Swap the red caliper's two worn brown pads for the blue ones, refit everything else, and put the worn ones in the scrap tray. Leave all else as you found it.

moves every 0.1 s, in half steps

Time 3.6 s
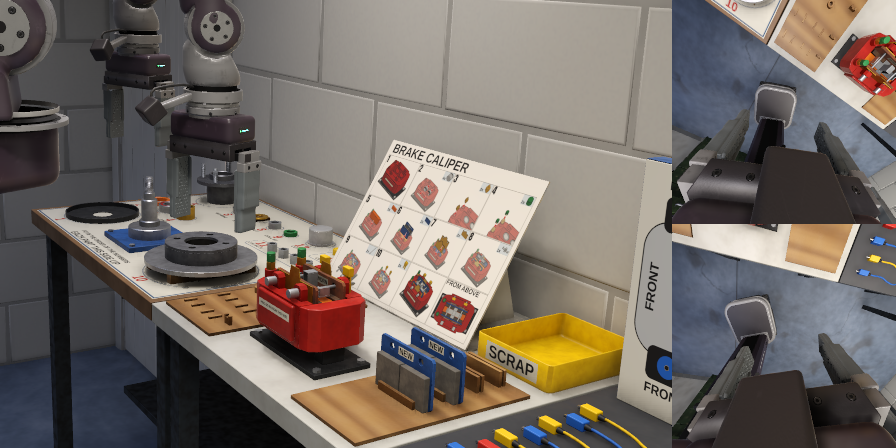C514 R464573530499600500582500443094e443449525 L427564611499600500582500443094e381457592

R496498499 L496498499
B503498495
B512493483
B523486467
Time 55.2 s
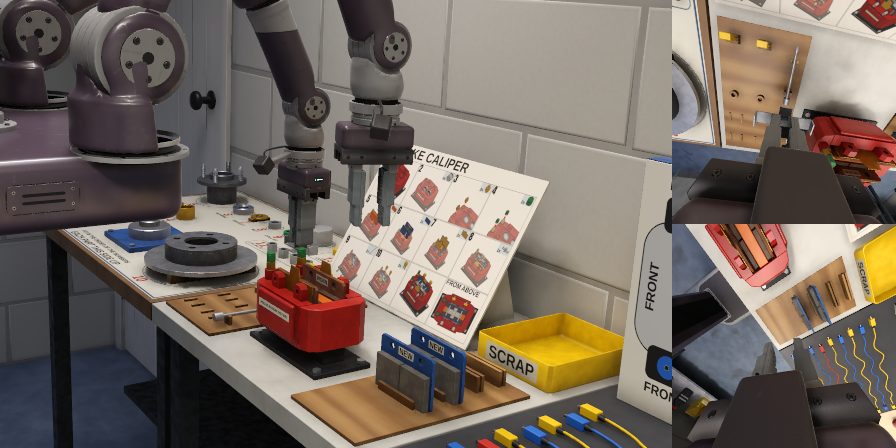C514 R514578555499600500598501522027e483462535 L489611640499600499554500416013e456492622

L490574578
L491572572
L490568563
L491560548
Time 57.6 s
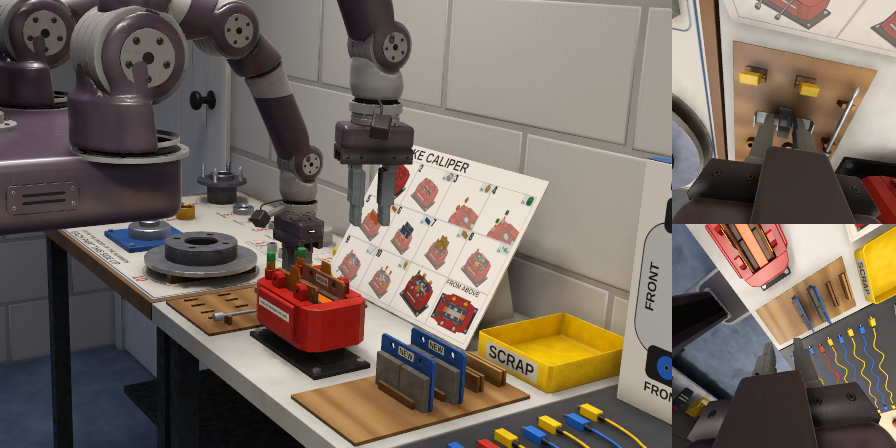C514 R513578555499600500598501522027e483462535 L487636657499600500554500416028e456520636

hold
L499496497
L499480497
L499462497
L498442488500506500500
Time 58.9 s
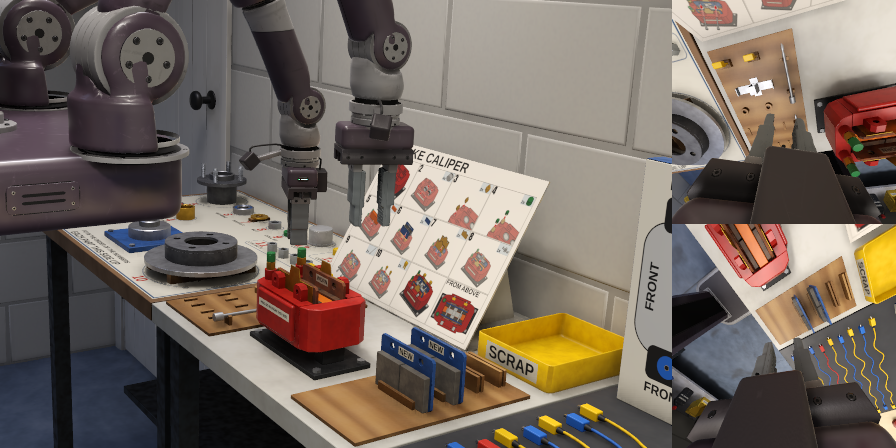C514 R513578555499600500598501522027e483462536 L488608639499600500513500401028e455491622

L499462444498538499500
L499468444499538502500
L499472444499538502500
L501476444500538500500
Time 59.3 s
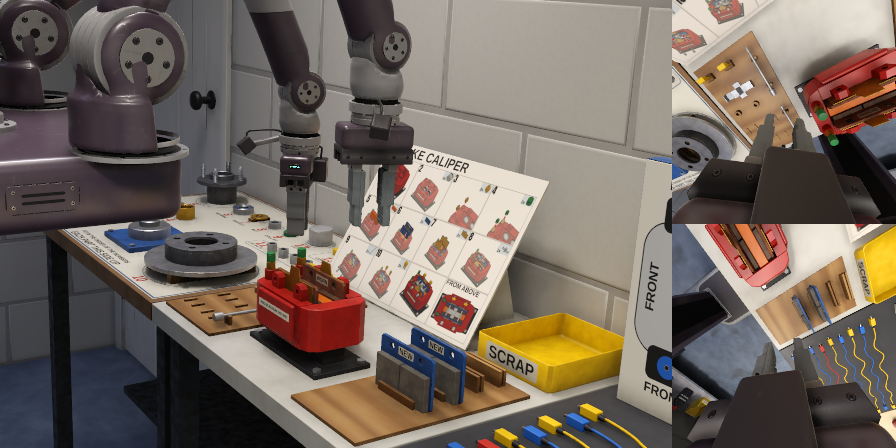C514 R513578555499600500598501522027e483462536 L488601627499600500485500401028e454484614

L499480444498538499500
L499484444497538501500
L498486445500536500500
L498492445500536500500
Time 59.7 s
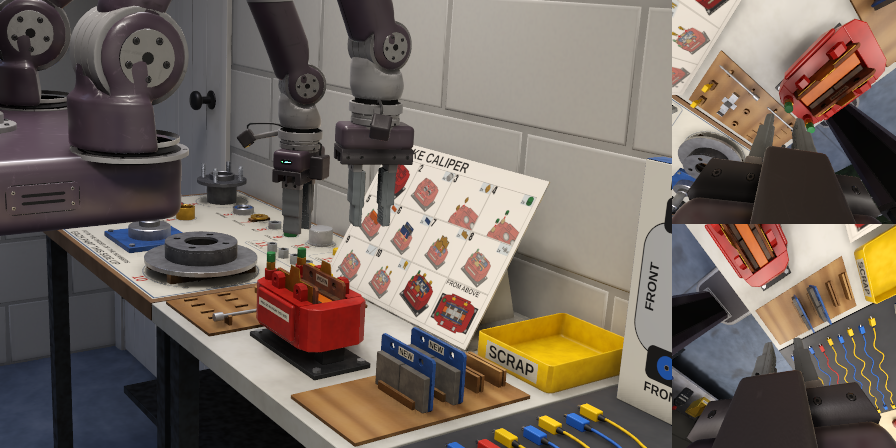C514 R513578555499600500598501522027e483462536 L488598616499600500459500409028e454480607

L500496446498538499500
L498500445497538501500
L498502445500536500500
L500506446500536500500
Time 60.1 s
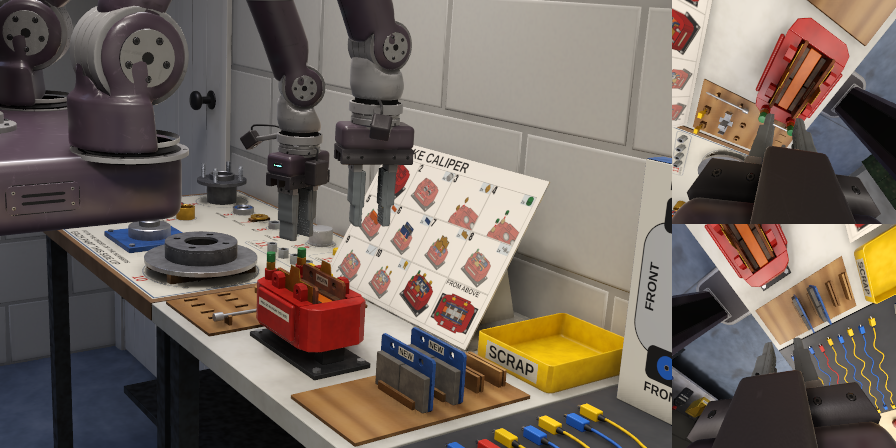C514 R514578555499600500598501522027e483462536 L488598604499600500435500424028e455479599

L500508446498536499500
L499508450498534499500
L498510458498528499500
L499516471500520500500
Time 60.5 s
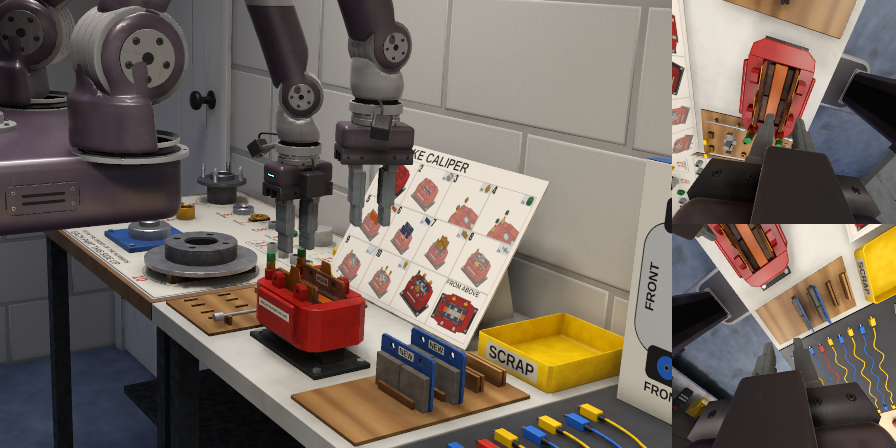C514 R514578555499600500598501522027e483462536 L489600594499600500419499442028e456480593

L499518482500512500500
hold
L496502499
hold
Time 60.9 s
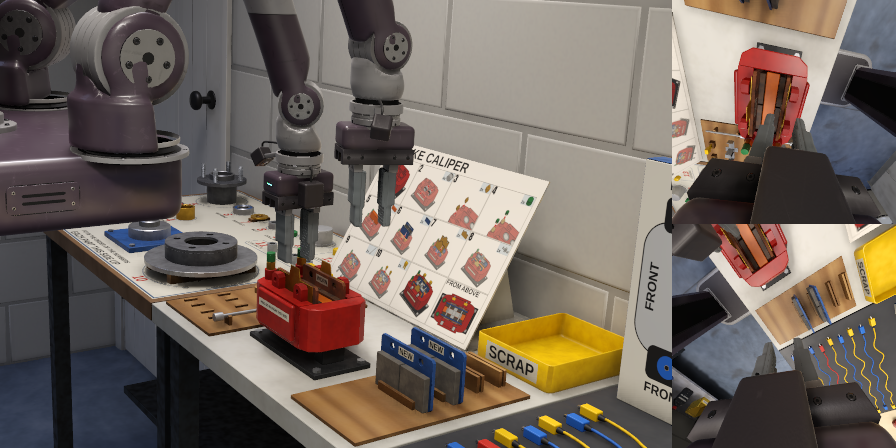C514 R514578555499600500598501522027e483462536 L489603591499600500416499446028e458482591

hold
hold
hold
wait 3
L498512499
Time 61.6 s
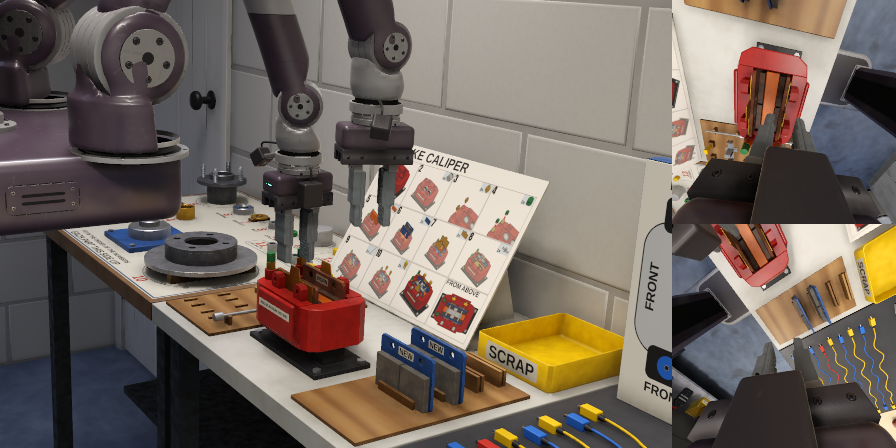C514 R514578555499600500598501522027e483462536 L489603591499600500416499446028e458482591

L500526500
L500532500
L500528500
L498516499
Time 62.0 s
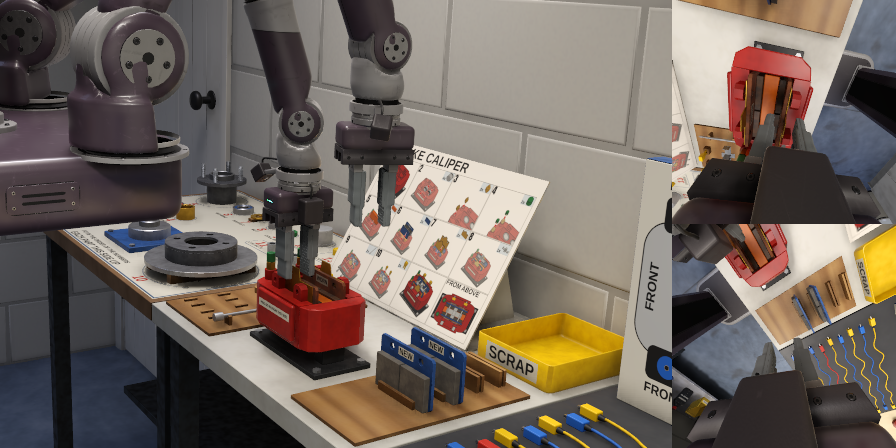C514 R514578555499600500598501522027e483462536 L489610591499600500416499446028e460488591

hold
hold
L497498501501500498472
hold
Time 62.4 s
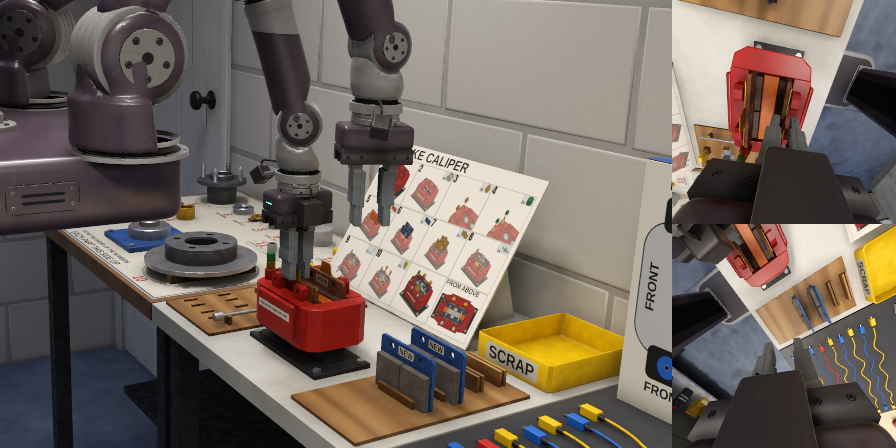C514 R513578555499600500598501522027e483462536 L489610591500600500416500446001e460488591

hold
L498498499
L498494499
L498478499
L497460501
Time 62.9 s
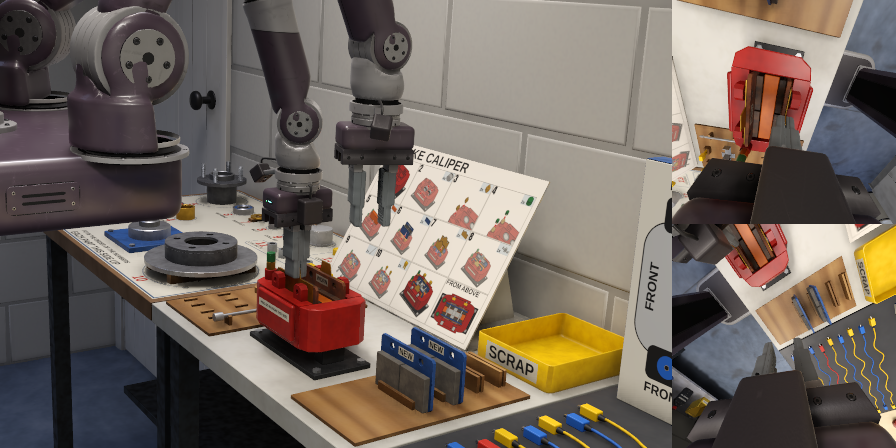C514 R514578555499600500598501522027e483462536 L489608591500600500416500446001e460487591

L497438501
L497422501
L498414499
R495500502 L496416500
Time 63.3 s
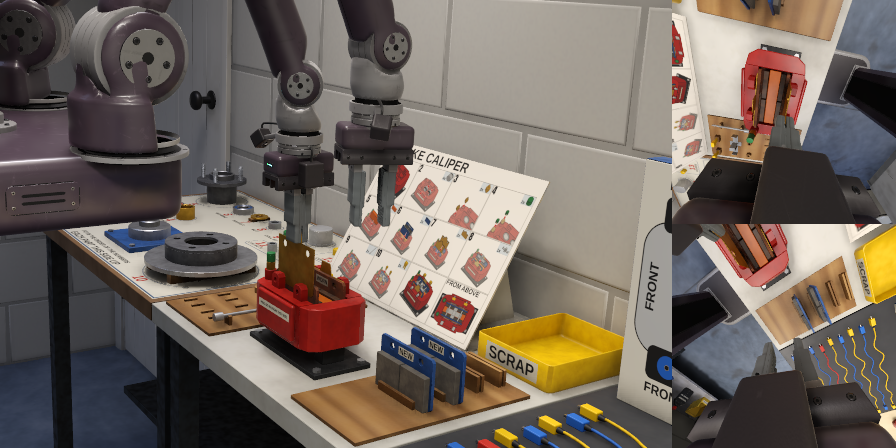C514 R513578555499600500598501522027e483462536 L489593591500600500416500446001e453475591

R488506514500496500500 L491424511
R477514532500492500500 L482438527
R463524554500486500500 L473460545
R452534571500482500500 L462480562
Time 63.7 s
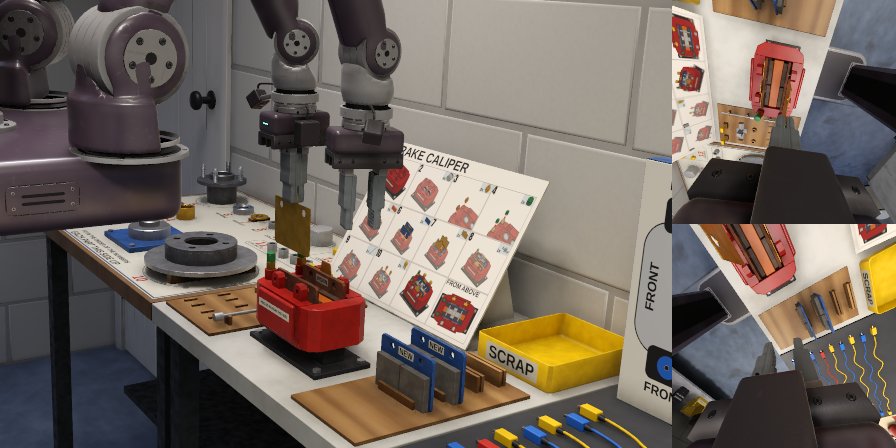C514 R509581561499600499596501527027e482464540 L486580596500600500416500446001e445466594

R444542581500478500500 L449496579
R440546586500476500500 L444502592
R440550586502478501500 L439508598
R442556580503478499500 L440510596
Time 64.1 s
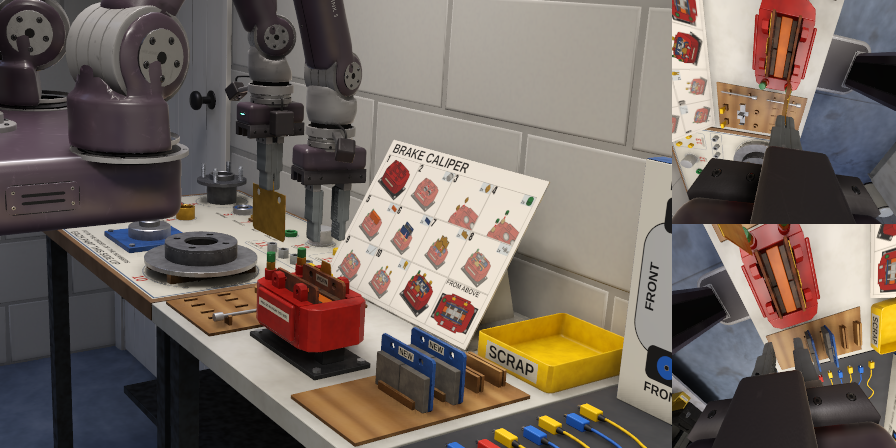C514 R498591579499600498591502542027e479472555 L475581615500600499416500446001e440464605

R447560572503480499500 L442510591
R456560560502484501500 L447508582
R471554540502488501500 L459506563
R484542519 L474504543
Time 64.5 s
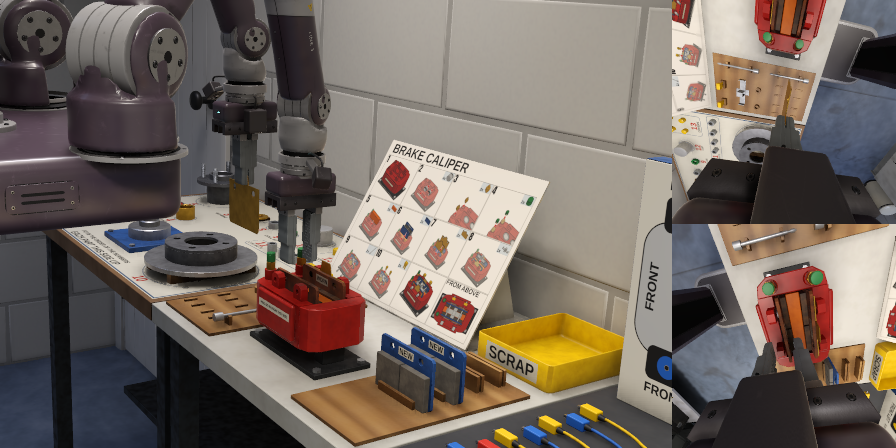C514 R489604592500600498585501553027e475483567 L465583632500600499416500446001e435464615

R493522506 L487500521
R498506499
L499498497
hold
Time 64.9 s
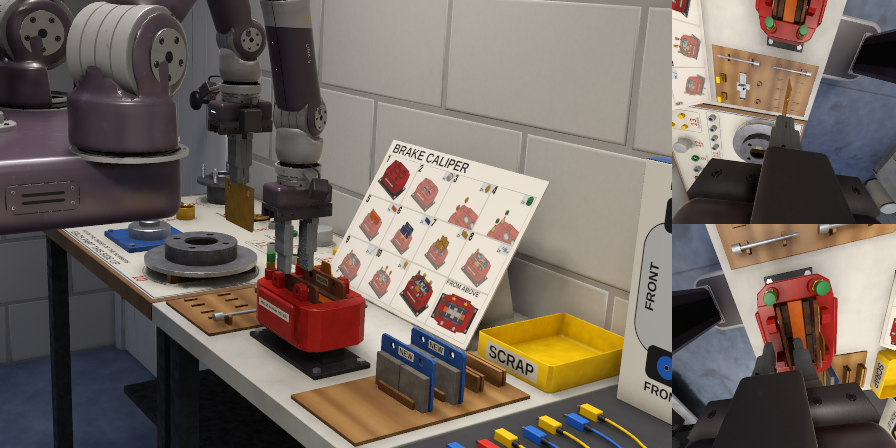C514 R488607593500600499584501554027e475486568 L463583635500600500416500446001e434464617

hold
hold
R501498498
R501498496
hold
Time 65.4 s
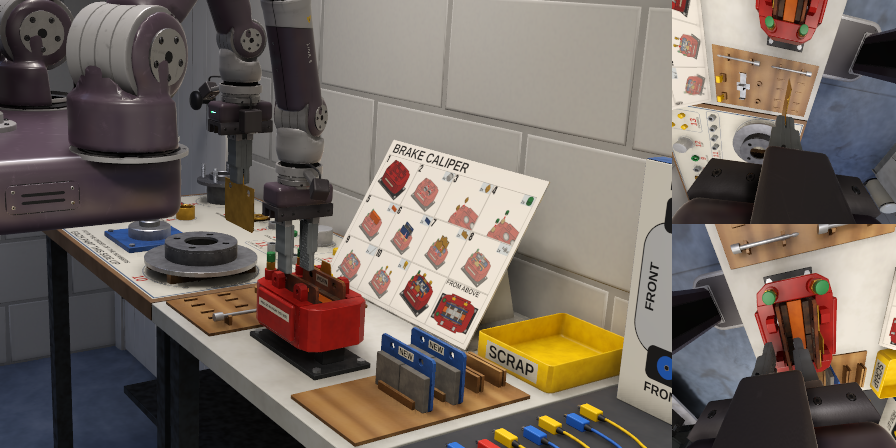C514 R489607593500600499585501553027e475486568 L463583635500600500416500446001e434465617

hold
hold
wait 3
R501514496
R502530494
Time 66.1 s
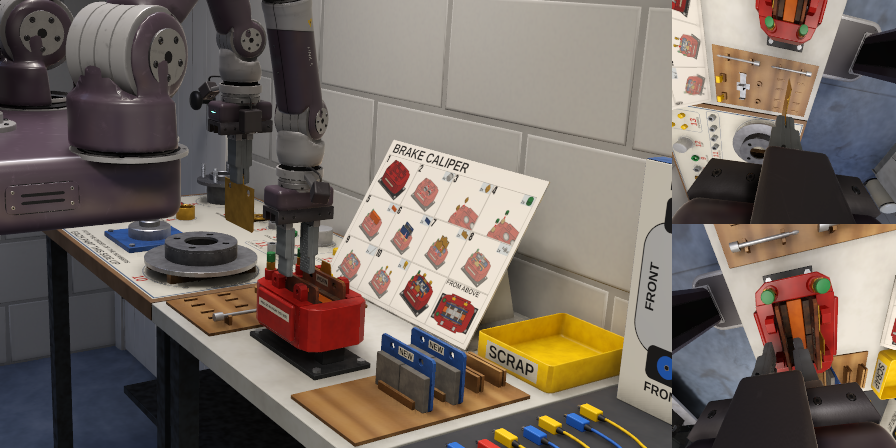C514 R489609592500600499584501553027e476487568 L463583635500600500416500446001e434465617

R501536496501498498500
R501530498
R499516497
hold
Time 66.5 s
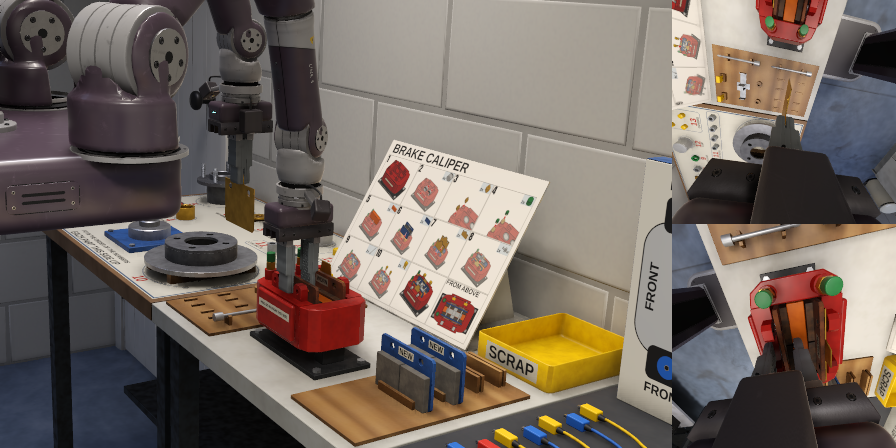C514 R489614592500600499584500554027e477492570 L464583635500600500416500446001e434465617

hold
R499498497502500501472
hold
R499500497500500500500
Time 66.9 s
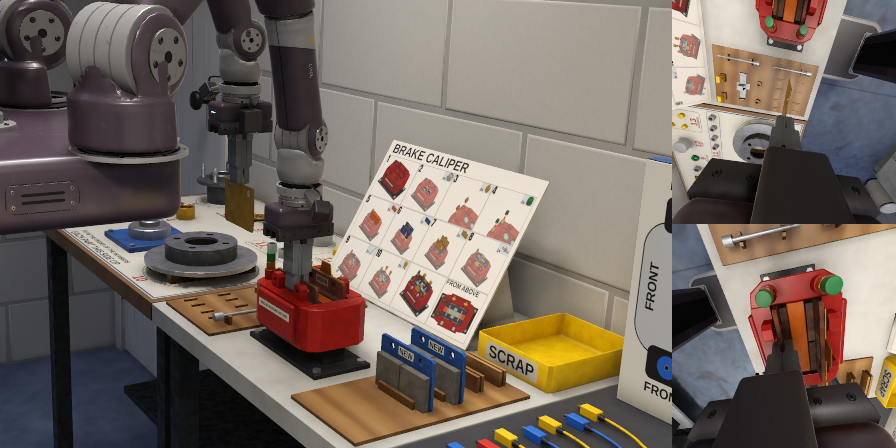C514 R489614592500600500584500554004e477492570 L464583635500600500416500446001e434465617

hold
R499496497
R499480497
R500458500
R500434500
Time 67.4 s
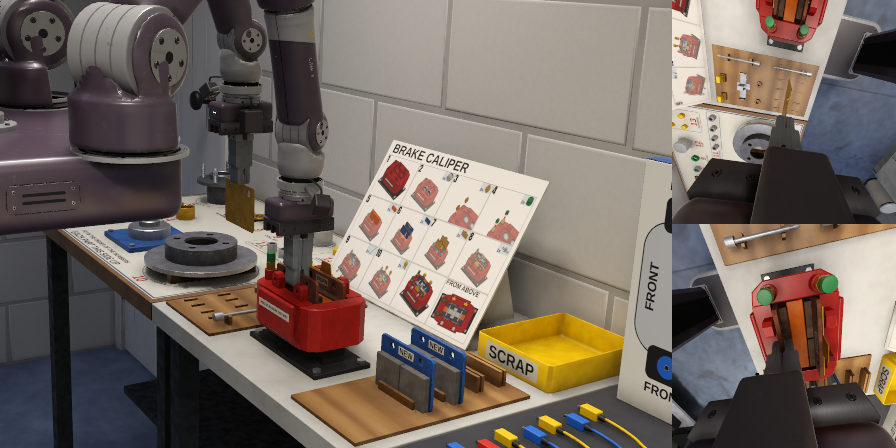C514 R489610592500600499584500554005e476489569 L464583635500600500416500446001e434465617

R498418499
R498418499
R501430498
R514446493501500496500
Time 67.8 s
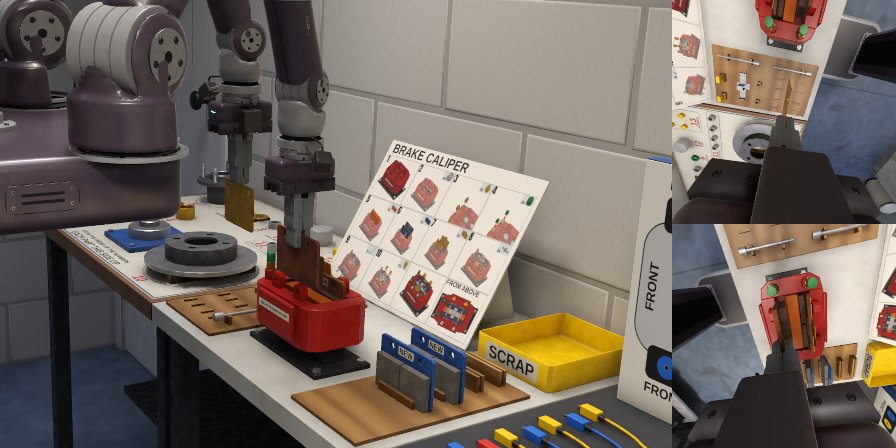C514 R489595592500600499584500554005e473477563 L463583635500600500416500446001e434464617

R532460485505500493500
R561468473512500492500
R586472463517502490500
R603478458519502484500
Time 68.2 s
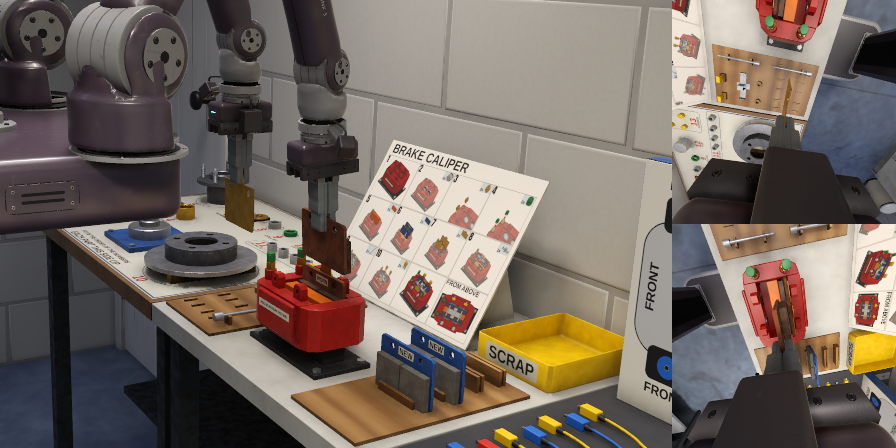C514 R501589588506600507584491553005e477471555 L463583635500600500416500446001e434465617

R612484459520500478500
R617492467518500473500
R617502478516502472500
R615514493514504471500
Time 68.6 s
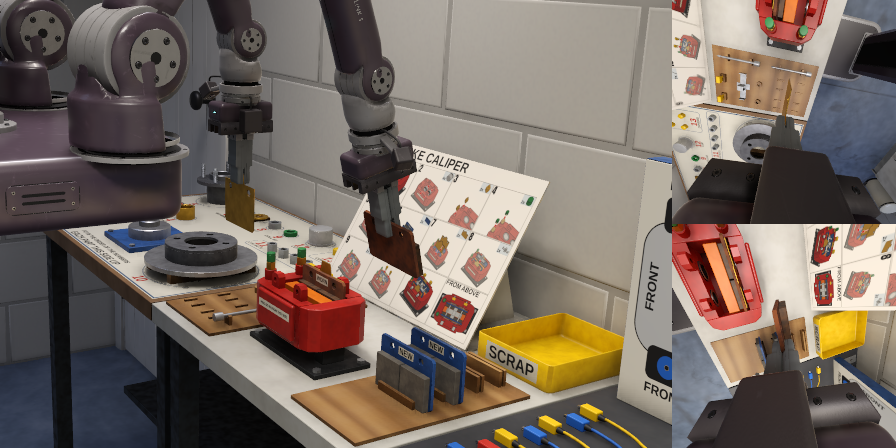C514 R525588581522595520581470551005e486473547 L464583635500600500416500446001e434464617

R613524503516502472500
R612532511516502472500
R607538517516502472500
R606540521514504471500
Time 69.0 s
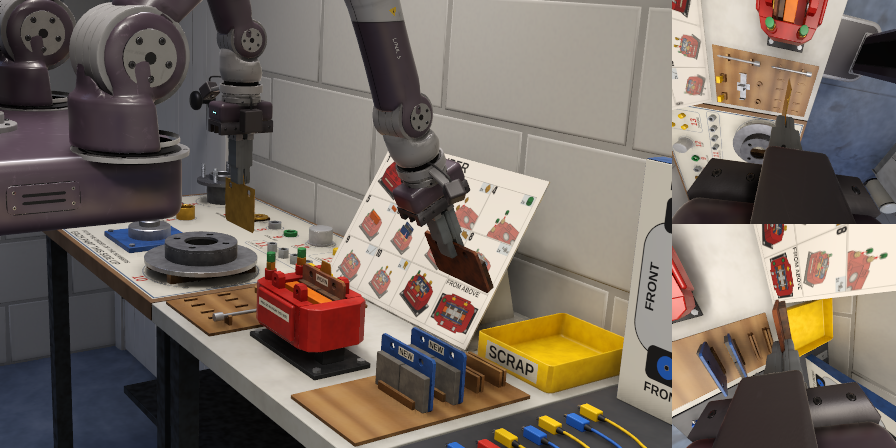C514 R549596584540587529574450545005e497485547 L464583635500600500416500446001e434464617

R602540524513504473500
R602540526513504473500
R602540526514504471500
R600538525514504471500e544596509 Le500502500
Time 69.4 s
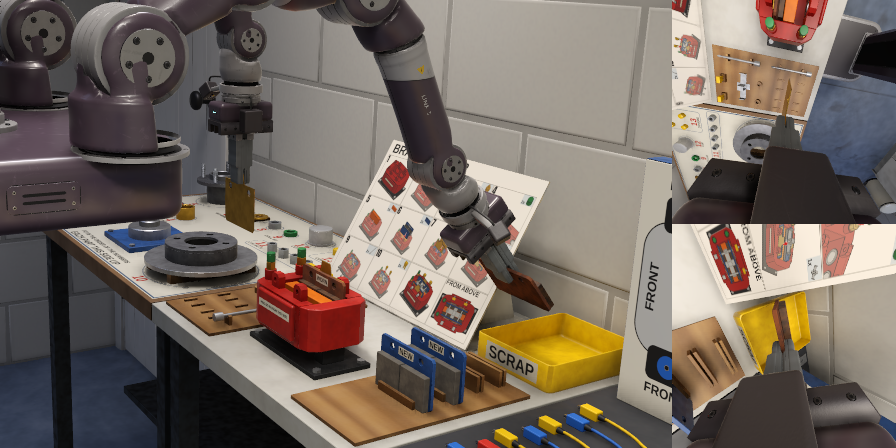C514 R571605589556575535564434538005e506504549 L464583635500600500416500446001e434464617

R596538524513504473500
R587538520512502477500
R574536519511502478500
R549532511509502484500
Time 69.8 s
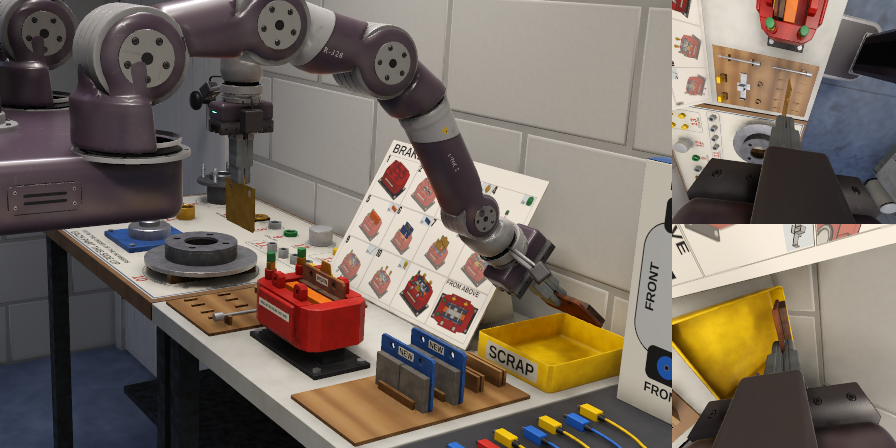C514 R591615594568562539554422531005e512526549 L464583635500600500416500446001e434464616

R527526507506502490500
R509510504
R499500502
R497494501501500496500
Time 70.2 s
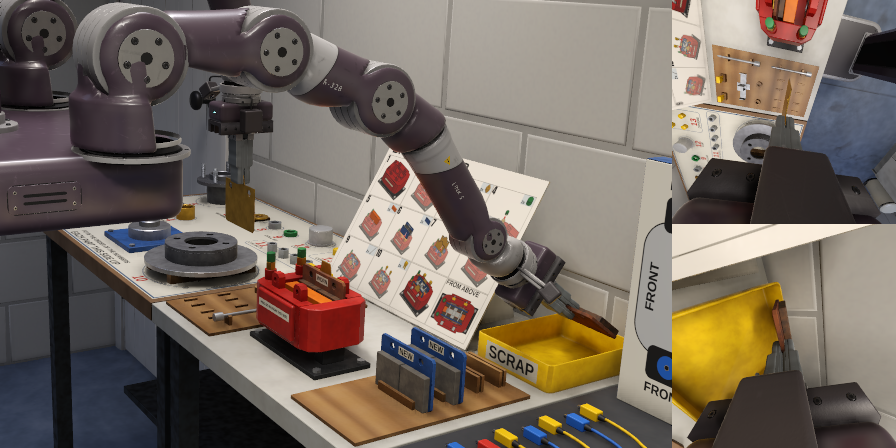C514 R594619595571559540551419529005e511535548 L464583635500600500416500446001e434464616

hold
hold
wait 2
R497492501
hold
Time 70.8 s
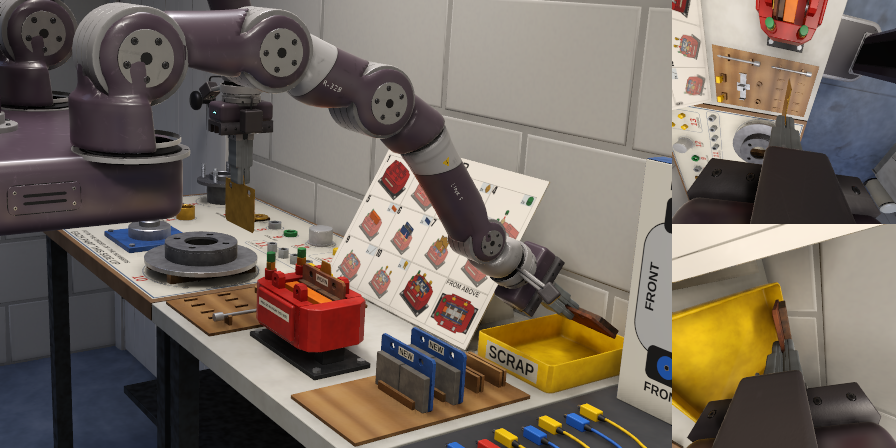C514 R594619595571558540550419529005e511535548 L464583635500600500416500446001e434465616

hold
hold
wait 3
R499510502501500496500
R502526505
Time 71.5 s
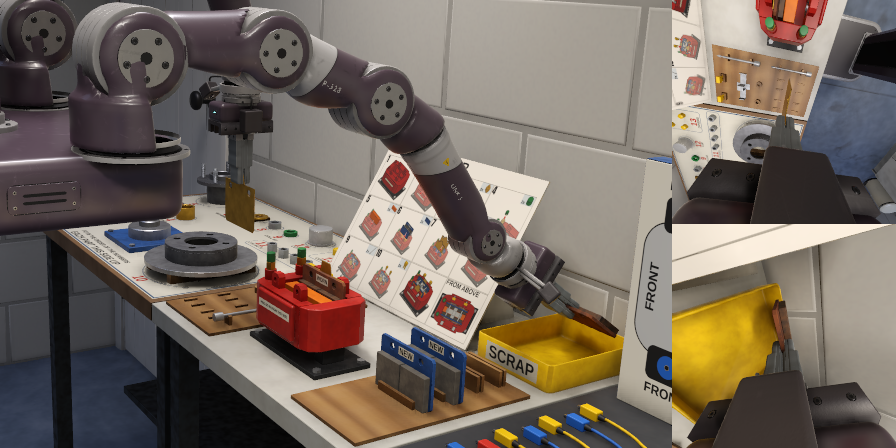C514 R595620596571558540550418529005e511537548 L464583635500600500416500446001e434464616

R503540508
R505542509
R500538504e482580491
R497526501503500497500e484560491 Le507500505
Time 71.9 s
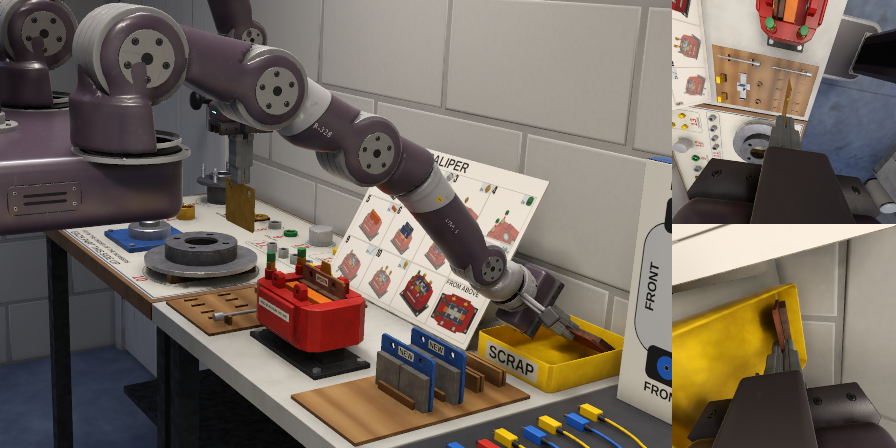C514 R596630597571558540550418529005e508552547 L464583635500600500416500446001e434465616

R496510499e493532495
hold
hold
R496498499497500501523
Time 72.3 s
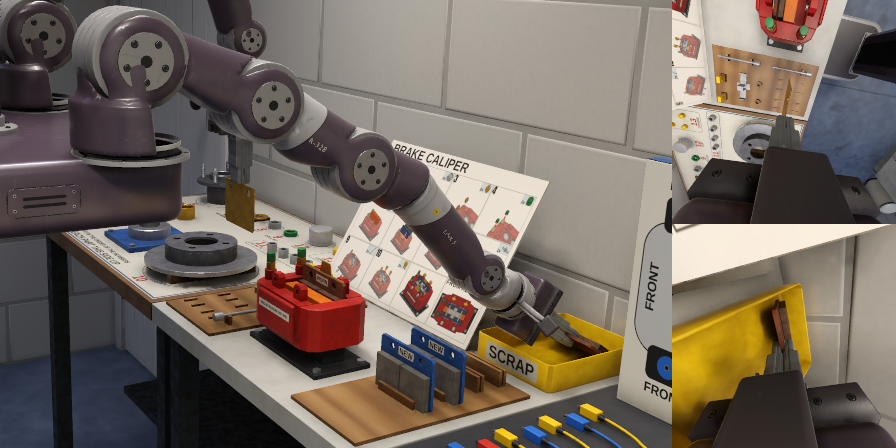C514 R596631597572556541549417528005e507556547 L464583635500600500416500446001e435464617

hold
hold
hold
R497496497
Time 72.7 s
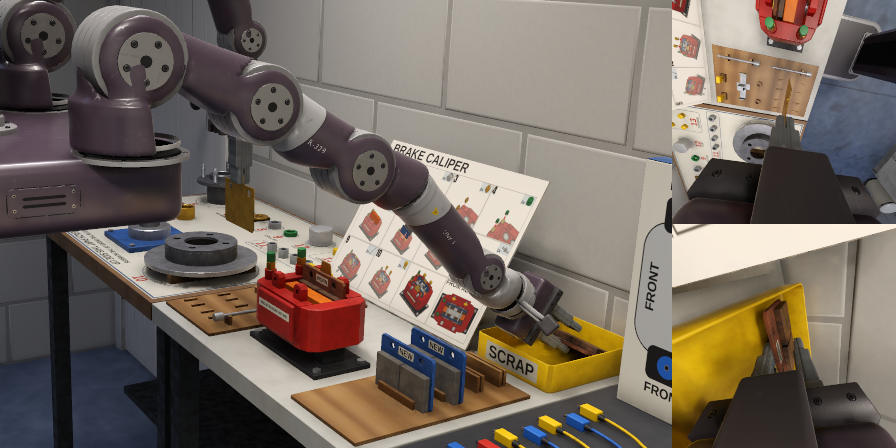C514 R596632597572557540550418529028e507556547 L464583635500600500416500446001e435464617

R491490494
R483484489
R477480487502498501500
R476480486
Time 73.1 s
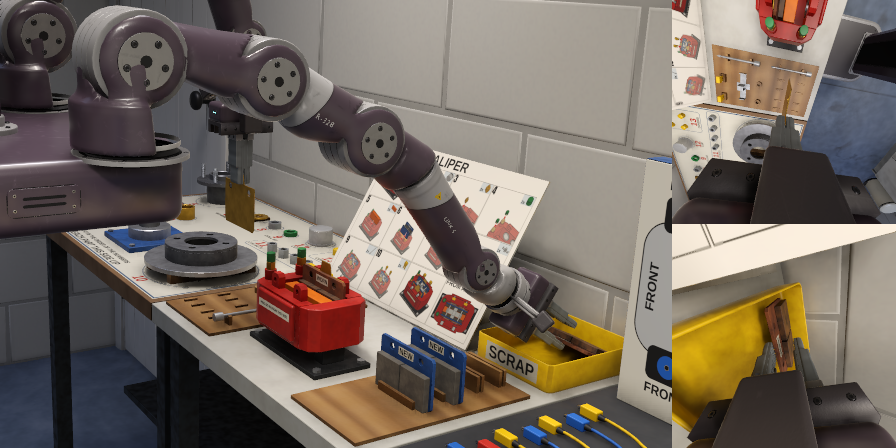C514 R593629596571557541549418528028e509548548 L464583635500600500416500446001e435464617

R471480482499500504500
R460480475494500509500
R450480469490500513500
R438478462487500521500
